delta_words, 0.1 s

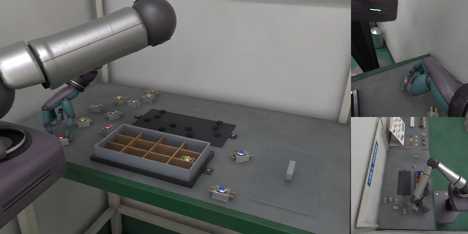R -324 471 870, 10 94 -32, -95 0 -30, 9, tips 16 30 124, 15 64 125, 6 44 67, -10 40 60, -21 39 54. Camera 501, 0 43 90, 100 0 0

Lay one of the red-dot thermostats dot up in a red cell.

R right 1 up 2 close 9t500513496i502487496m500500497r500501497l500501498
